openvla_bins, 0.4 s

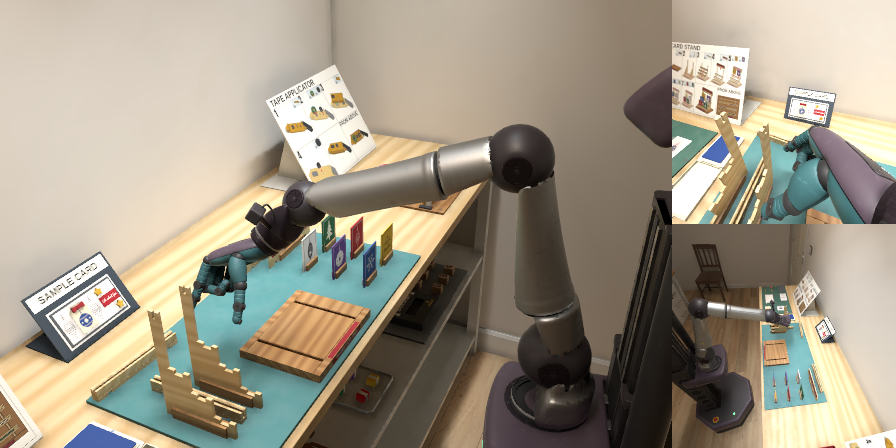R -206 143 1094, -23 97 -5, -89 -19 41, 54, tips 15 -1 126, 16 93 127, 6 43 74, -10 40 66, -21 39 59. Base. Camera 796, -2 -88 -47

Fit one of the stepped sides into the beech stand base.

125 134 129 128 128 128 146 128 130 128 127 127 128 128 129 128 128 128 128 128 128 128 128 128 128
